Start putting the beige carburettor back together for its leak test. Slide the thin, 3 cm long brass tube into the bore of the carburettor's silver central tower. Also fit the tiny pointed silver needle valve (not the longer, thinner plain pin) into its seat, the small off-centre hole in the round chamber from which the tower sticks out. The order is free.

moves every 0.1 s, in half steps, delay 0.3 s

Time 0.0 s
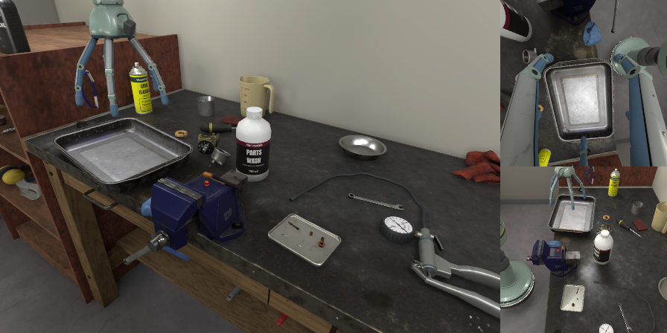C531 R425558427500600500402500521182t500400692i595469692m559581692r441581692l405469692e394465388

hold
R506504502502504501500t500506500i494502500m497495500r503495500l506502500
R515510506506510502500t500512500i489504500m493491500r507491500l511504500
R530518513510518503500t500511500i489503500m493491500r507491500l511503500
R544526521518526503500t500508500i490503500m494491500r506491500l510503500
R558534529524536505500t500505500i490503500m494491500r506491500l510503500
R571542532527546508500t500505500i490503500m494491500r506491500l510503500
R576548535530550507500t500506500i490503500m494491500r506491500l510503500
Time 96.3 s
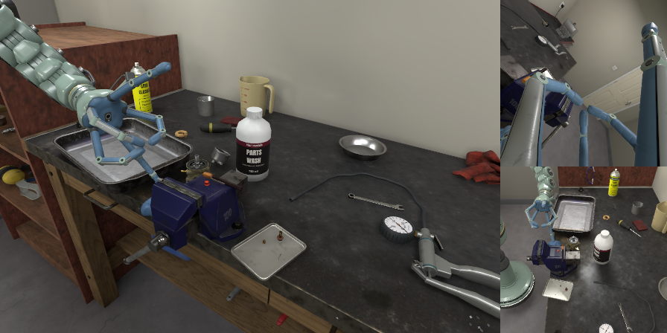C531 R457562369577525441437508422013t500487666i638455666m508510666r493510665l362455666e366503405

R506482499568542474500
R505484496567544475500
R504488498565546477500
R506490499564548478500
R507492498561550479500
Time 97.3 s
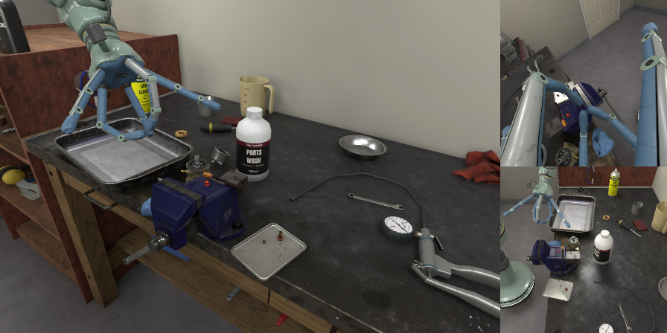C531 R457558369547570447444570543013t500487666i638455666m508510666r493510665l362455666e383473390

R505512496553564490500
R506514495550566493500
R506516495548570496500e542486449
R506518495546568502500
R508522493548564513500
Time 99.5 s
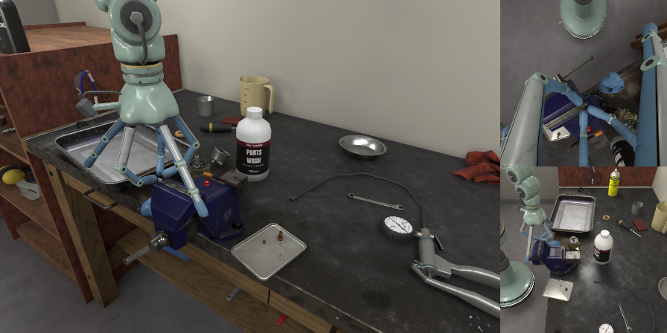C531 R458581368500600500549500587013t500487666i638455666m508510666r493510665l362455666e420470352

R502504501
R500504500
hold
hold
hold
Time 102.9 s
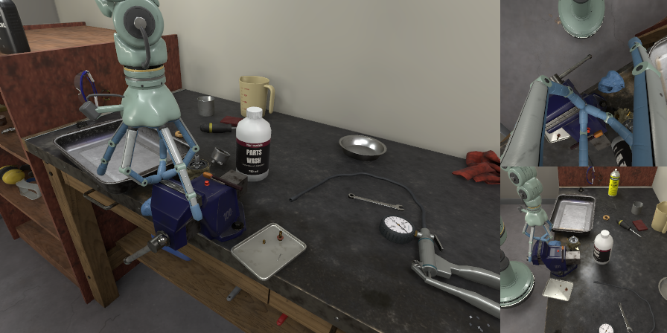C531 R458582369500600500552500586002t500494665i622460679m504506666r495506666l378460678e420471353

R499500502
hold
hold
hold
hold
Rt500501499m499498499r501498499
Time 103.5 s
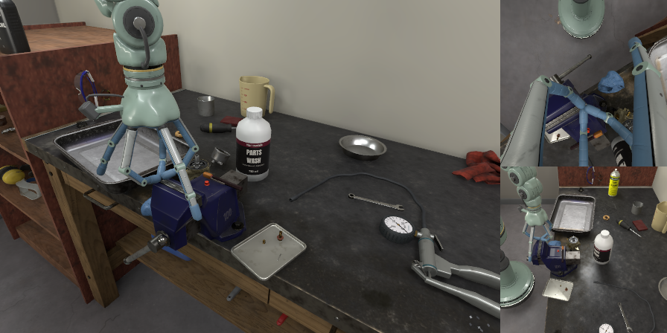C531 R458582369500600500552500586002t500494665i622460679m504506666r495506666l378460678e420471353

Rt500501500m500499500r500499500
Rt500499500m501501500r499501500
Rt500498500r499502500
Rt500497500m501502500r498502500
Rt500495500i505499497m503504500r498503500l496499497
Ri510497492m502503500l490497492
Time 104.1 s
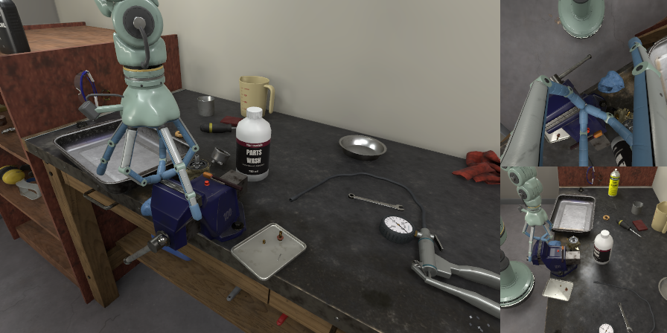C531 R458582369500600500552500586004t500493665i622460679m505507667r495507666l378460678e420471353

Rt500497500i512496490m501502499l488496491
Ri510497492l490497492
Ri506498494l494498495
Ri503499497
hold
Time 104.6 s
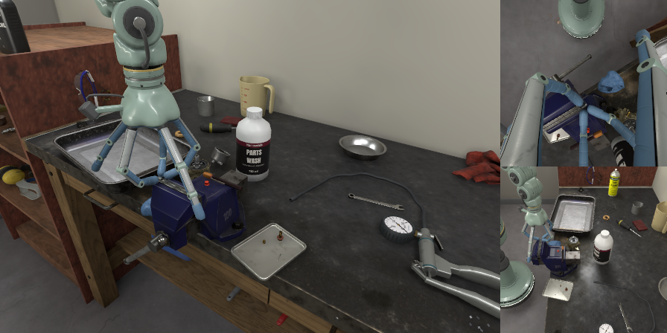C531 R458582369500600500552500586013t500488665i633457670m508510666r492510666l366457670e420471353

Rl499500499
Ri501500500
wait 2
R500498500
R500492500
R499476502
R496462502498500499500
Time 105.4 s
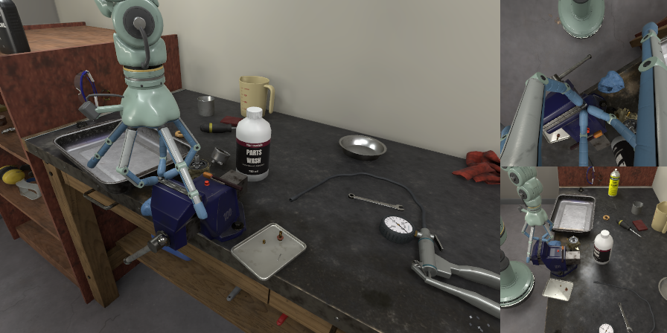C531 R458582369500600500552500586013t500487665i639455665m508511666r492510666l362455665e420471353

R495446504494494495500
R492438504486486492500
R492444507473472482500
R495458506461458475500
R494470508456446479500
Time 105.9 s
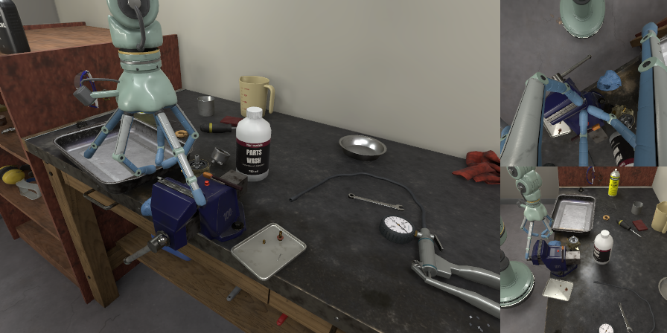C531 R457573369503600497549501587013t500487665i638455666m508511666r492510666l362455665e414464355

R495476506456438489500
R496482505456434499500
R496486505455434503500
R495488506452436507500
R496490505451438508500
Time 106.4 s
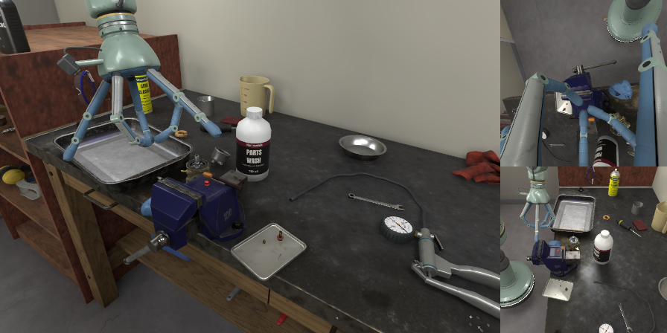C531 R457563369524593473515525596013t500487665i638455666m508511666r492510666l362455665e399462371

R496492505450440510500
R495494504449444514500
R495498504446446514500
R496500502445446516500
R496502502441448518500
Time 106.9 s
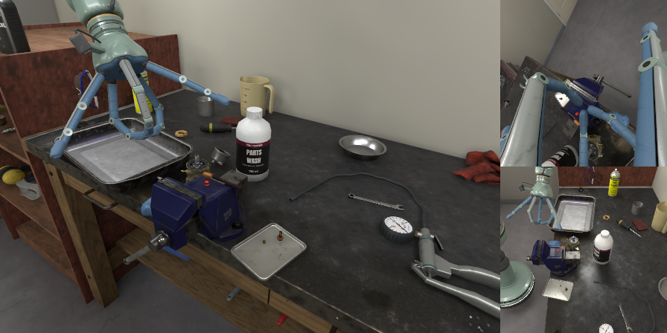C531 R457559369541579454461561569013t500487665i638455666m508511666r492510666l362455665e388467384

R496504502441452518500
R496510502440454520500
R494510501439456521500
R496512502437456523500
R496516505436458524500
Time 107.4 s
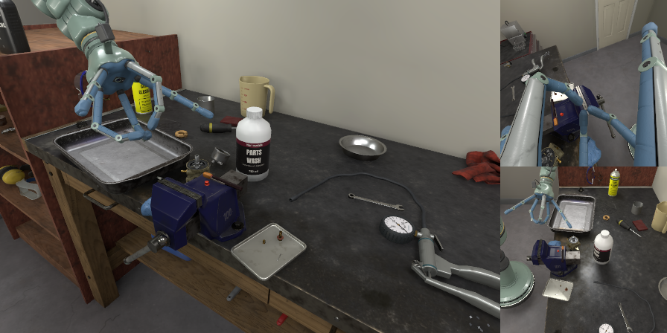C531 R457558369557557441429571499013t500487665i638455666m508511666r492510666l362455665e377481396

R496518502433460525500e467564523
R497520500432462524500
R498512499433466522500
R499518502432468524500
R497528500432472524500
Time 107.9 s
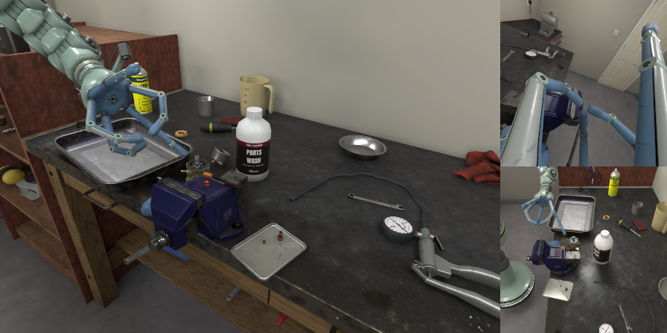C531 R457561369570537439428539442013t500487665i638455666m508511666r492510666l362455665e371493402

R498530499433476522500t500502500m498498500r502498499
R501540498443488519500t500502499i498501501m499498499r502498498l502501502
R504550495456500512500t500502500i500500499m499498500r501498500l501500500
R508554496475504506500t500501499i499500500m499499499r501499499l501500501
R508546496490504503500t500501499i496501504r501499499l506502505
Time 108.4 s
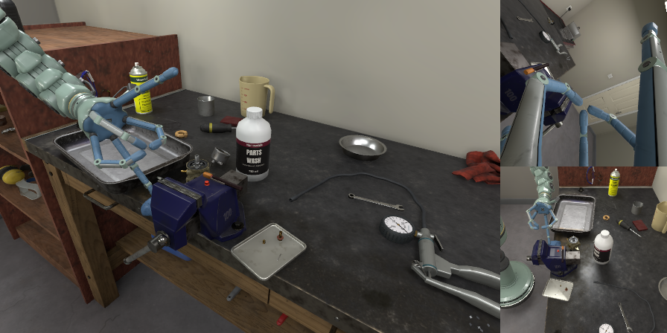C531 R457565369581516444447480418012t500488665i638455666m507510665r493510666l362455665e366510406

R504532495t500500501i501500500m500500501r500500501l499500499
R504520498t500500501m500500501r500500501
R500512500
hold
R500500500
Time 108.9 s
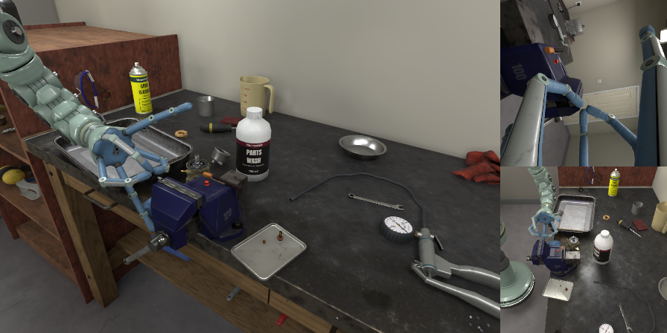C531 R458577368580508440448459425008t500490665i636456668m506508665r494508665l366456669e374524408

hold
hold
R503500500
R505500496
R508500493
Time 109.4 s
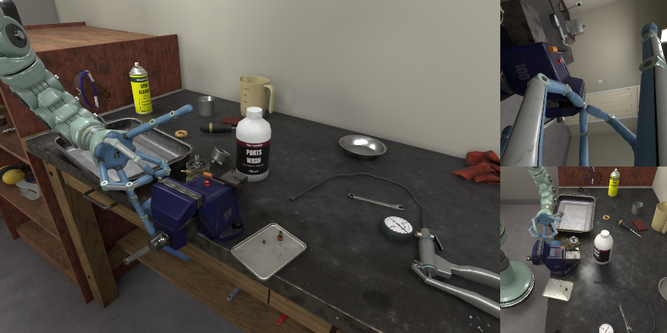C531 R458578368580508440448459425008t500490665i638455666m506508666r494508666l362455665e375525408

R510498493
R509498494
R505500496
R504500498
hold
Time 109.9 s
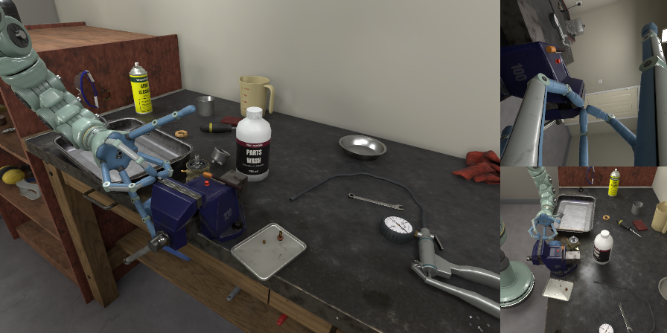C531 R460578367580508440448459425008t500490665i638455666m506508666r494508666l362455665e376525407

hold
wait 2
R501502498t500503500m498498500r502498500
Rt500505500m497496500r503496500
Rm497496500r503496500
Rt500503501m497495500r503496500
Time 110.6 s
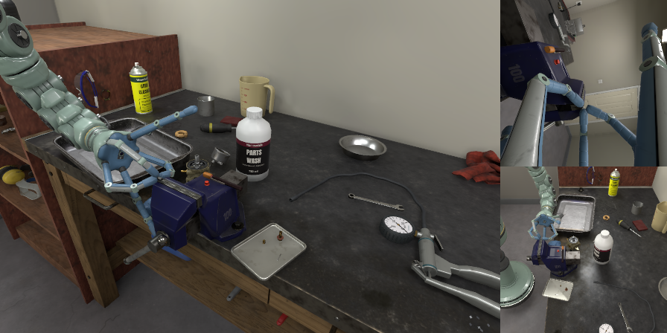C531 R461578367580508440448459425008t500490665i638455666m506508666r494508666l362455665e377525407

Rt500500499m499498498r501499499l500500501
Rt500501499i495502505m498497498r502497498l504501504
Rt500502499i492502507l508503507
Rt500502499l509503508
Rl509503507
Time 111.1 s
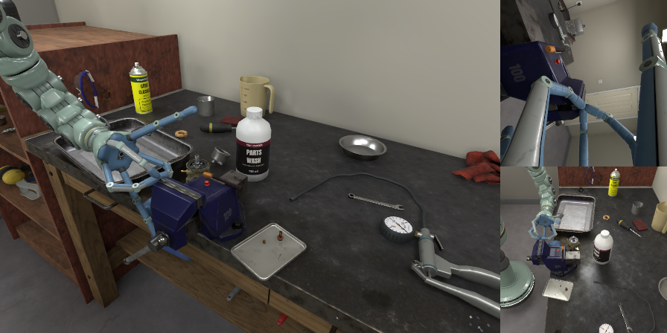C531 R461578367580508440448459425000t500495666i638455666m504506667r496505666l362455665e377525407

Ri496501503m497496498l508503506
Ri495502503
Ri495502503l503501502
Ri495502504m498497498
hold
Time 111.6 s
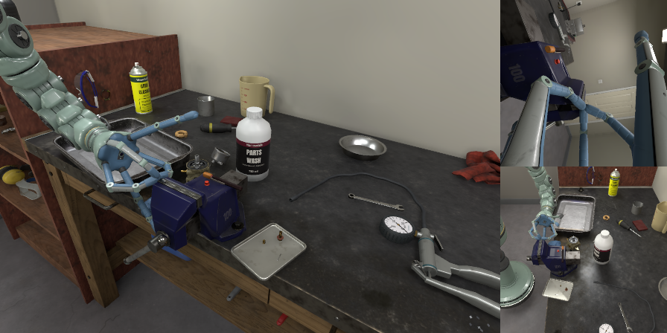C531 R461578367580508440448459425000t500495665i629458673m504506666r496505666l375459676e377525407

R500498500l501500501
R496498502
R491490506500496500500r502498498
R486478509502492501500
R483458509510490500500e445456493
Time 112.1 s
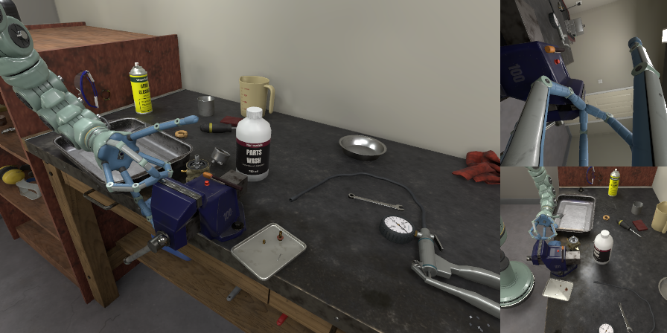C531 R461578367580508440448459425000t500495665i622460679m504506666r496505666l378460678e377525407

R483440509524494495500e437438487
R488436506540504487500e458426493
R495452506553518483500e492428494
R500466503564528478500
R506472502571532476500m498498498
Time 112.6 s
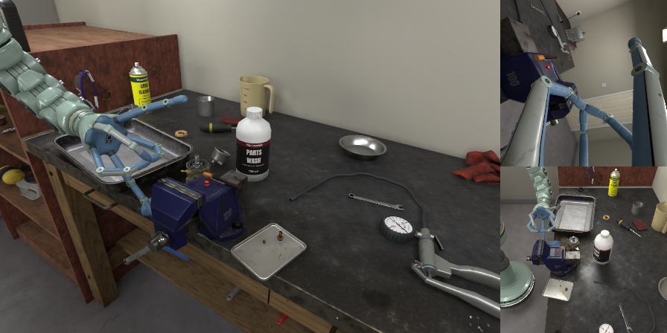C531 R457568369583513446452470418000t500496665i622460679m504506666r496506666l378460679e366516406

R504478501572534474500
R504478501569536475500r501498499
R504482498568538476500
R504482498569540475500
R504484498567544475500
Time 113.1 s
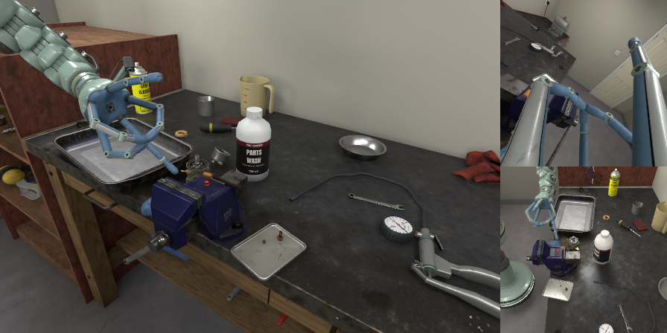C531 R457561369572532439431530434000t500496664i622460679m504506666r496506666l378460679e368498403

R504488498564544478500
R506490499563546477500
R505490496561548479500
R505494496559550479500m499498498
R504498495556554482500
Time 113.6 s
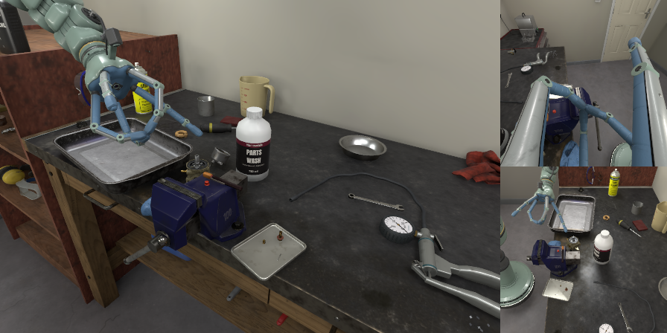C531 R457558369558556440428569494000t500496664i622460679m504506666r496506666l378460679e377482397

R504500495555556484500r501499498
R504504495554556486500
R504506495551558486500r501499499
R505508496551562489500
R506512495550564490500
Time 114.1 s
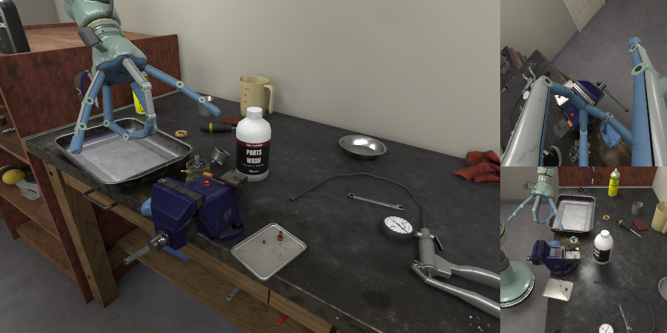C531 R457559369541578452459562567001t500496664i622460679m505506666r496506665l378460679e388468385

R506514495548566493500
R506514495545566497500
R510516493543568500500
R512518487541570506500
R518520483539568515500
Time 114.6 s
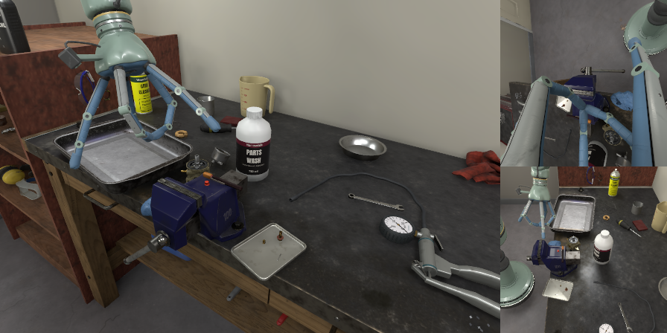C531 R457563369524592471514527595001t500496664i622460679m505506666r496506665l378460679e399462372

R520522480535562517500
R519528479531554516500r501499499
R515536484522540511500
R512546487512520507500
R508544493m499499499
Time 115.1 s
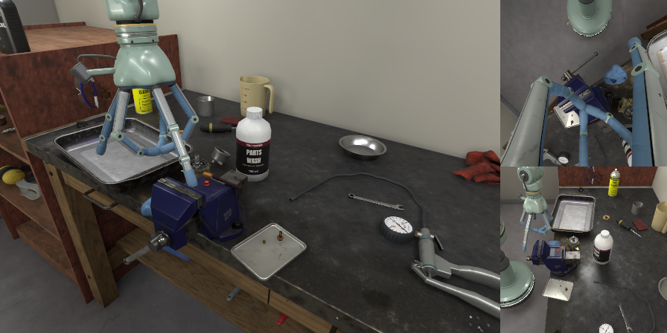C531 R460568366505600492562503579001t500496664i622460679m505506666r496506665l378460679e413463357

R504534495
R504520498
R503508500
hold
R500500500
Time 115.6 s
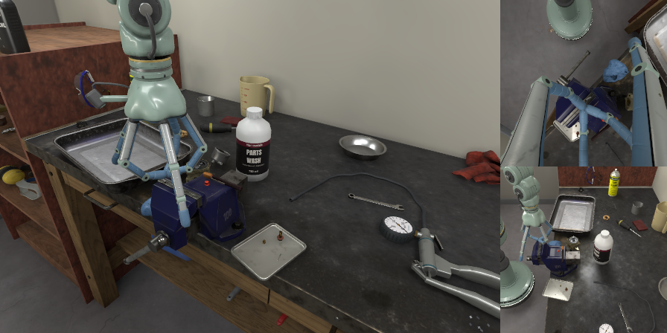C531 R462578364500600500572500570001t500496664i622460679m505507666r495506665l378460679e422470350

hold
Ri500500499
Rt500498500i504499496m500500499r499501500l496499497
Rt500494501i512496491m503504500r497504500l489496491
R500500500500502500500t500492501i514496489m504506500r495506500l485495488
Rt500494501i511496491l488496490
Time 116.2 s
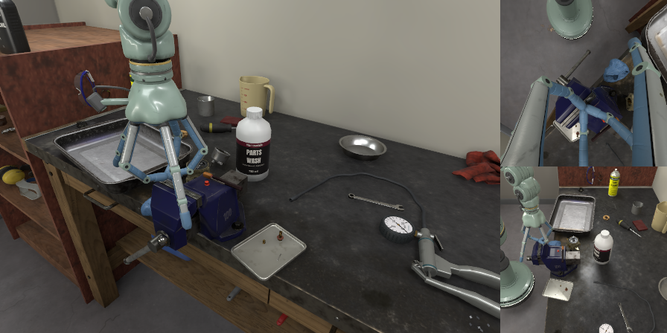C531 R462579364500600500571500570002t500495664i622460678m505507666r495507665l377460678e422470350

Rr499502500
Rm500499500
R498502503
R496504505r501499501
R493508510
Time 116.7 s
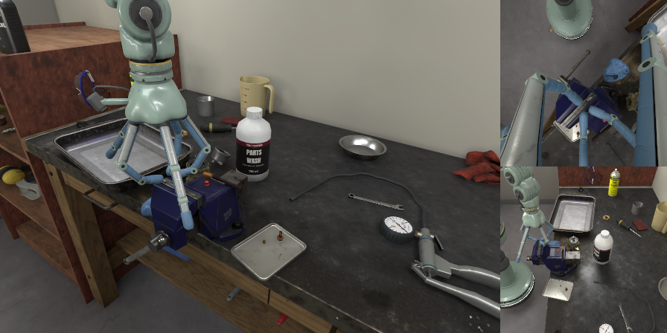C531 R462579364500600500572500569017t500487665i638455666m509512666r491512665l362455666e422470350

R492510511r501499500
R491508508
R494508505
R496508502m499499500
R499508502
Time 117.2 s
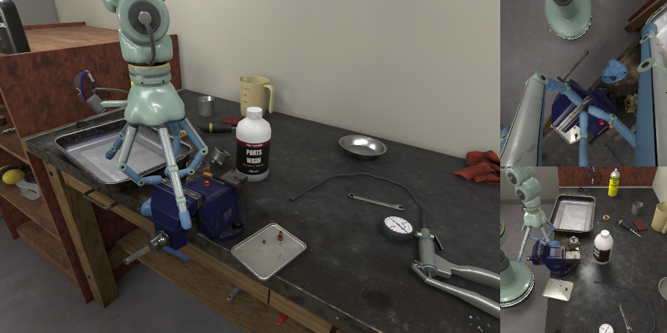C531 R461581367500600500572500569015t500487666i638455666m508511665r492511665l362455665e422471351

hold
R500502500
R500502500
hold
hold
hold
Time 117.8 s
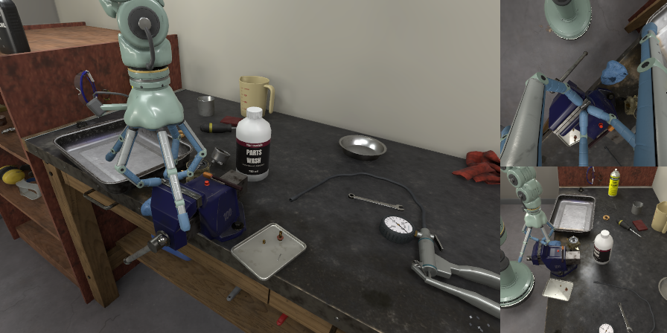C531 R460582367500600500572500569014t500487666i638455666m507510665r492511665l362455665e422471352

R500500497
Rt500502500m498498500r502498500
Rt500505500m497496500r503496500
Rm497496500r503496500
Rt500504500m497496500r503496500
Rt500503500m497496500r503496500
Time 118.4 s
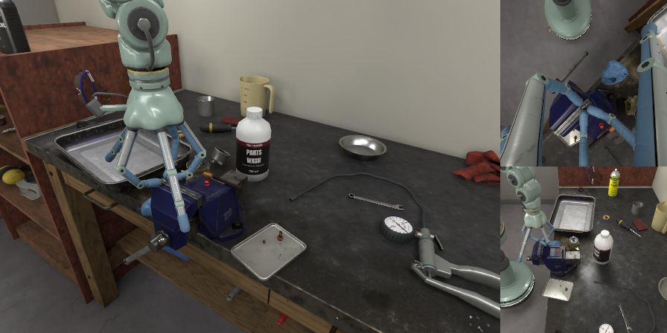C531 R460582367500600500572500569009t500490666i638455666m506508665r494509665l362455665e422471352

Rt500504500m497496500r503496500
R500502500t500499500m499499499r504495499
Rt500500499i499500501m499498498r501498498l501500501
Ri498501501l503501503
Ri498501502r501498498l504501503
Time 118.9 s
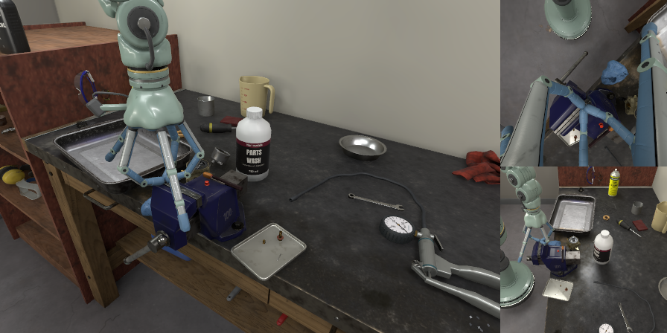C531 R460582367500600500572500569002t500494666i638455666m504506667r495507667l362455665e422471352

Ri498501502m498498499l502501502
Ri497501503l502501501
Ri498501502
Rl501500501
R500500500
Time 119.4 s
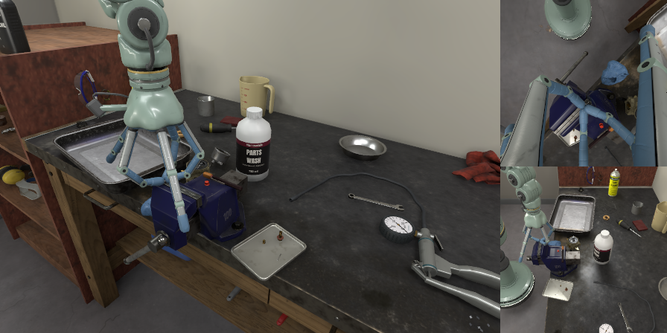C531 R460582367500600500572500569002t500493665i636456668m504506666r495507666l365456668e422471352

R500498500l501500501
R498498503500494500500i500500499
R494498505500484500500
R491498508500478500500i499500501
R491500508500474500500
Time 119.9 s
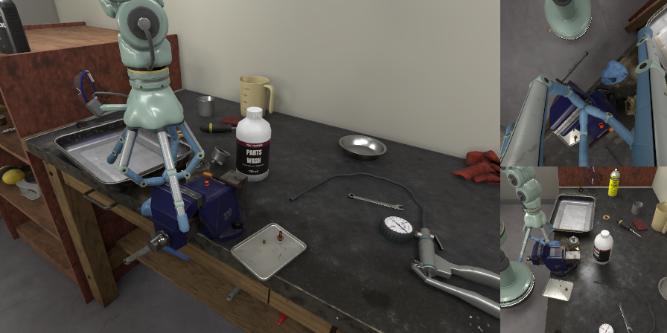C531 R460582367500600500572500570002t500493665i634456669m504506666r495507666l367457670e422471352

R491500508500476500500
R494502505500484500500i499500500
Ri502499498
R499502502i500500499
hold
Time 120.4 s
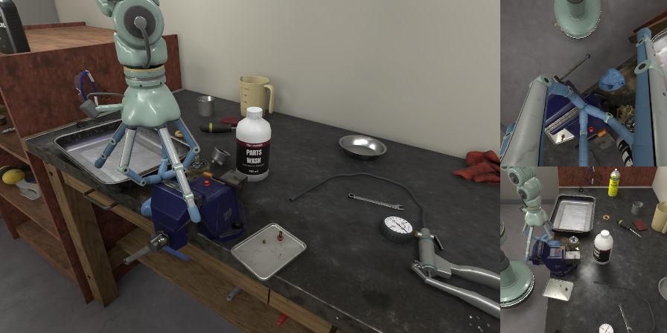C531 R458582369500600500556500583002t500493665i633457671m504506666r495507666l367457670e420471353

hold
hold
Rr501498499
Rm500499500r500499500
Rt500499500m500501500r500501500
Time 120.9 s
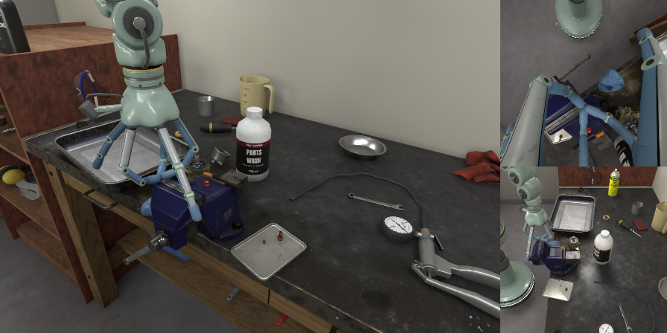C531 R458582369500600500556500583002t500493665i632457670m504506666r495507666l367457670e420471353

Rt500498500m501501500r499501500
Rt500497500m501502500r499502500
Rt500495500i502499498m503504500r498503500l498499498
Ri504499497l496499497
Ri504499497l496499497
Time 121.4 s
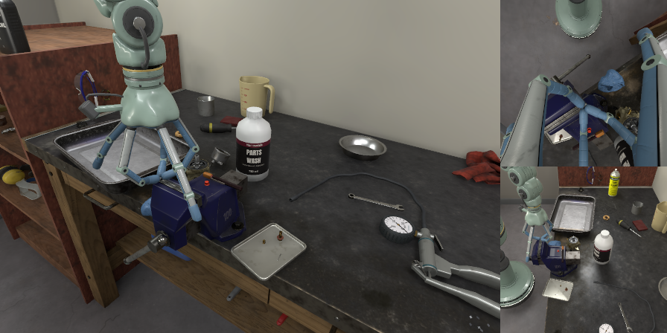C531 R458582369500600500556500583005t500492665i633457670m505507666r495508666l367457670e420471353

Rr499501500
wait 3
R500498500
R500492500500498500500
R499480502493492500500i501500500m500500499l500500499
R498468503482486497500l499500499
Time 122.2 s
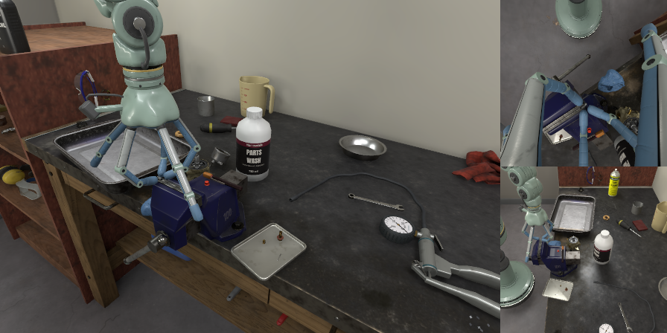C531 R458582369500600500556500583014t500487665i637455666m508511666r492510666l363455667e420471353

R494466508468474493500i501500500l497499497
R491470508456462492500
R492478511447454490500
R492486511443452489500i502499498
R490492510441452488500
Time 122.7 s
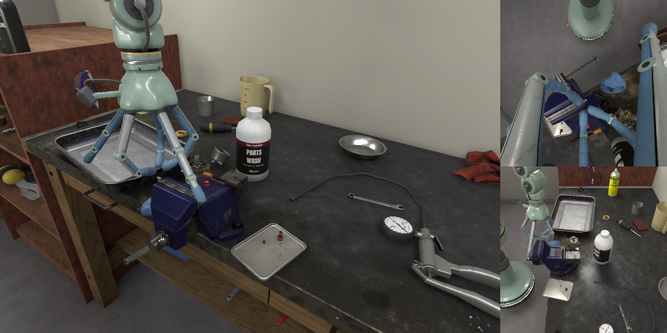C531 R457576369503599488546509588014t500487665i638455666m508511665r492511666l365456669e416468360

R488498506443454489500t500503500i502499498m499498500r502498499l498499498
R491502506446454489500t500501500i499500500m500499500r501499499l499500499
R492508507446452489500i498501502l501500500e423584562
R492512507443452489500t500500499i500500499l499500499e420590552
R490518503441452488500i499500501l498499498e419592547
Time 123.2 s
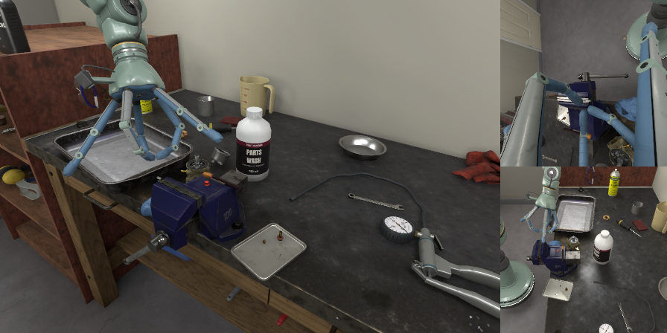C531 R456572368530578445508555583011t500489665i638455666m507510665r493510665l363455667e396481390

R490520503444452488500i498501502m500499500l496499497e423586545
R494522498446454489500i497501503e433582539
R498528499450456490500t500500501l499500499e443584529
R500534500454462491500i498501502e457588517
R501528496466472495500l501500501e474570508
